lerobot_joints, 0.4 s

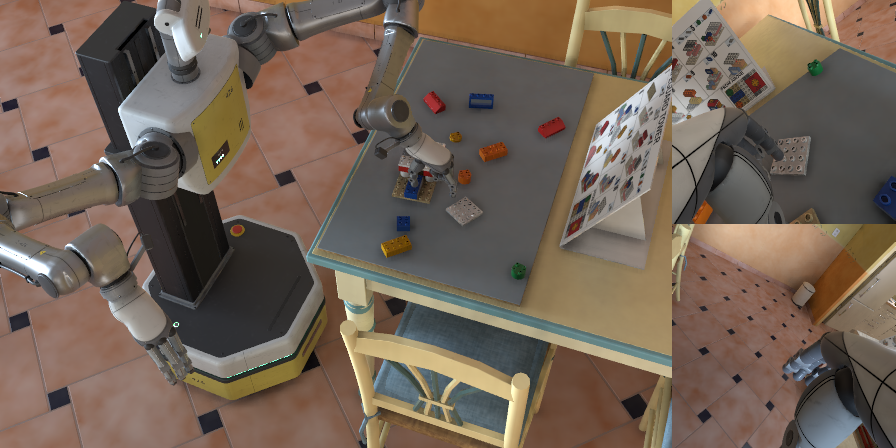R joints 82 134 -70 101 -76 70 -165, 371 -621 284, 0 0 -100, 90 -43 0, 104, tips 9 -10 133, 25 112 135, 7 113 135, -11 113 131. L joints 96 54 -95 124 55 -74 104, 627 88 73, 0 0 -100, -100 -7 0, 53, tips 11 -3 134, 16 -98 136, 7 -47 80, -11 -43 71. Torso joints 555. Base. Camera 1070 -1174 1608, -31 55 -78, 91 41 -7
{"right_j1.pos": 82.3, "right_j2.pos": 134.4, "right_j3.pos": -69.7, "right_j4.pos": 100.8, "right_j5.pos": -76.2, "right_j6.pos": 70.3, "right_j7.pos": -165.0, "right_grip.pos": 100, "right_thumb_x.pos": 8.8, "right_thumb_y.pos": -9.9, "right_thumb_z.pos": 133.1, "right_index_x.pos": 24.9, "right_index_y.pos": 112.3, "right_index_z.pos": 134.9, "right_middle_x.pos": 6.5, "right_middle_y.pos": 112.7, "right_middle_z.pos": 135.3, "right_ring_x.pos": -11.4, "right_ring_y.pos": 113.1, "right_ring_z.pos": 131.3, "left_j1.pos": 96.4, "left_j2.pos": 53.6, "left_j3.pos": -95.4, "left_j4.pos": 124.1, "left_j5.pos": 55.2, "left_j6.pos": -74.0, "left_j7.pos": 104.1, "left_grip.pos": 51, "left_thumb_x.pos": 10.8, "left_thumb_y.pos": -3.3, "left_thumb_z.pos": 134.1, "left_index_x.pos": 16.5, "left_index_y.pos": -98.4, "left_index_z.pos": 135.6, "left_middle_x.pos": 6.5, "left_middle_y.pos": -47.4, "left_middle_z.pos": 80.4, "left_ring_x.pos": -10.7, "left_ring_y.pos": -43.5, "left_ring_z.pos": 71.2, "t1.pos": 555.2, "forward.pos": 0.0, "left.pos": 0.0, "turn_left.pos": 0.0}

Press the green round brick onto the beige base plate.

{"right_j1.pos": 82.3, "right_j2.pos": 134.4, "right_j3.pos": -69.7, "right_j4.pos": 100.8, "right_j5.pos": -76.1, "right_j6.pos": 70.4, "right_j7.pos": -165.1, "right_grip.pos": 100, "right_thumb_x.pos": 8.8, "right_thumb_y.pos": -9.9, "right_thumb_z.pos": 133.1, "right_index_x.pos": 24.9, "right_index_y.pos": 112.2, "right_index_z.pos": 134.9, "right_middle_x.pos": 6.5, "right_middle_y.pos": 112.7, "right_middle_z.pos": 135.4, "right_ring_x.pos": -11.4, "right_ring_y.pos": 113.0, "right_ring_z.pos": 131.4, "left_j1.pos": 96.7, "left_j2.pos": 44.3, "left_j3.pos": -94.7, "left_j4.pos": 104.0, "left_j5.pos": 59.4, "left_j6.pos": -65.2, "left_j7.pos": 90.1, "left_grip.pos": 30, "left_thumb_x.pos": 13.7, "left_thumb_y.pos": -18.7, "left_thumb_z.pos": 134.1, "left_index_x.pos": 16.5, "left_index_y.pos": -81.9, "left_index_z.pos": 135.7, "left_middle_x.pos": 6.6, "left_middle_y.pos": -47.2, "left_middle_z.pos": 80.7, "left_ring_x.pos": -10.7, "left_ring_y.pos": -43.5, "left_ring_z.pos": 71.1, "t1.pos": 555.1, "forward.pos": 0.0, "left.pos": 0.0, "turn_left.pos": 0.0}
